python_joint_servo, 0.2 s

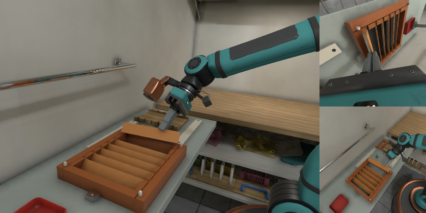R joints -8 -21 135 46 58 -20, 446 191 81, 16 64 -75, -16 77 62, 3. Camera 96 704 345, 56 -77 -30, -80 -60 6
arm.servo_j([-0.141, -0.359, 2.351, 0.802, 1.007, -0.358])
arm.gripper.move(0.003)

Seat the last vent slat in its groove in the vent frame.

arm.servo_j([-0.160, -0.350, 2.362, 0.813, 0.988, -0.356])
arm.gripper.move(0.000)
